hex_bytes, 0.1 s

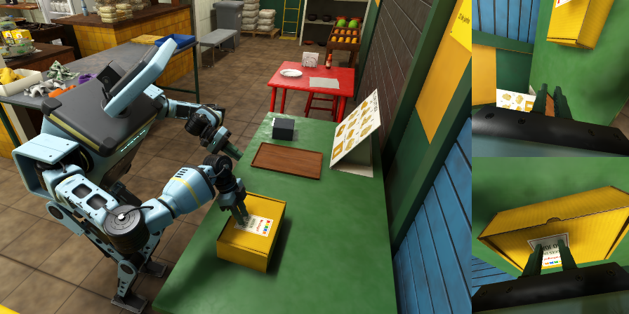R 30 712 672, 39 91 -17, 35 2 94, 30. L 17 642 932, 81 50 -31, -47 86 18, 14. Base. Camera 810, 1 57 82, 100 -1 0

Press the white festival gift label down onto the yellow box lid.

7CE77A7627D2809875B9A800800800800800800DEF800800800
